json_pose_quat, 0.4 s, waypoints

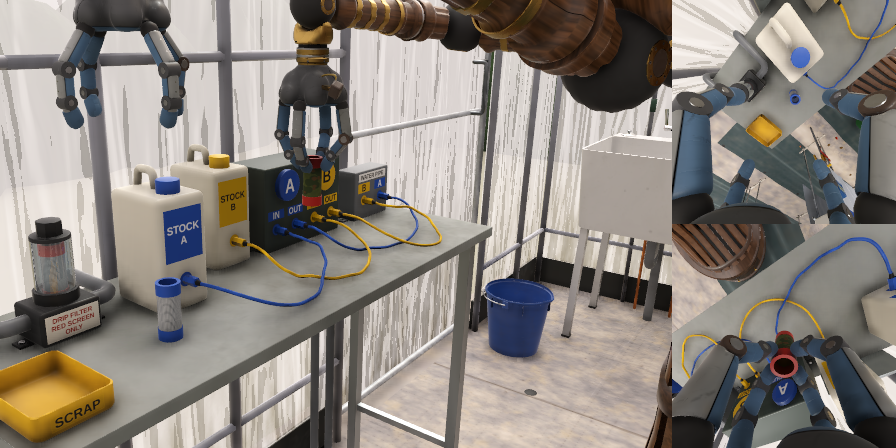R 622 178 222, 0 -1 -100, 96 26 -1, 32, tips 0 -26 178, 26 0 178, 0 26 178, -25 0 178. L 651 556 348, 0 0 -100, 1 -100 0, 146, tips 0 83 178, 83 0 179, 0 -83 179, -83 0 179. Base. Camera -139 1116 462, 57 -77 -29, -80 -60 2
{"right": {"position": [0.622, 0.178, 0.222], "rotation": [0.001, 0.607, 0.795, -0.004], "gripper": 0.032, "thumb": [0.000, -0.026, 0.178], "index": [0.026, 0.000, 0.178], "middle": [0.000, 0.026, 0.178], "ring": [-0.025, 0.000, 0.178]}, "left": {"position": [0.651, 0.556, 0.348], "rotation": [0.001, 1.000, 0.003, 0.000], "gripper": 0.146, "thumb": [0.000, 0.083, 0.178], "index": [0.083, 0.000, 0.179], "middle": [0.000, -0.083, 0.179], "ring": [-0.083, 0.000, 0.179]}, "base": [0.000, 0.000, 0.000]}

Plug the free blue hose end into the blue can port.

{"right": {"position": [0.568, 0.292, 0.140], "rotation": [-0.001, 0.606, 0.795, -0.001], "gripper": 0.017, "thumb": [0.000, -0.019, 0.175], "index": [0.016, 0.001, 0.173], "middle": [0.000, 0.015, 0.173], "ring": [-0.014, 0.000, 0.173]}, "left": {"position": [0.652, 0.556, 0.348]}}
